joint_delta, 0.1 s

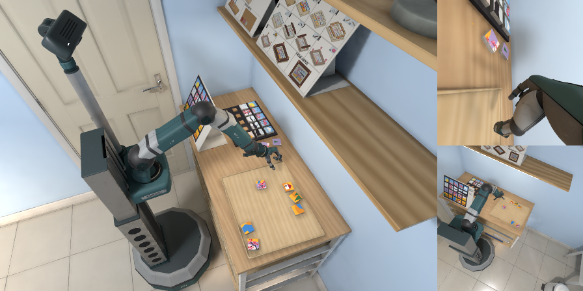R joints 5 54 96 -19 -48, 715 -75 62, 29 -48 -83, 85 52 0, 37, tips 15 11 124, 15 82 125, 7 44 74. Torso joints 677. Base. Camera 178 -784 1227, 19 62 -76, 93 -35 -6

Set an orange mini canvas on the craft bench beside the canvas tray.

R565503471547537499t500501500i500500500m500500500 B500500500
